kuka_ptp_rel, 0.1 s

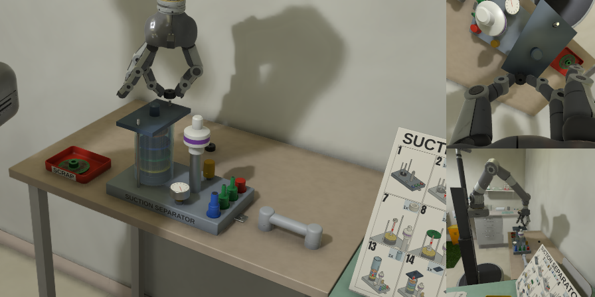R joints 67 44 49 110 -61 56 -113, 509 -249 232, 0 0 -100, -26 97 0, 20, tips 0 -23 175, 30 102 174, 0 20 177, -30 95 176. Torso joints 929. Base. Camera -741 -644 782, 86 18 -47, 24 -97 6

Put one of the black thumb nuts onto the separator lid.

PTP_REL {A1 -0.21, A2 0.25, A3 -0.21, A4 -0.08, A5 -0.15, A6 -0.18, A7 0.20}
GRIP(5.2)
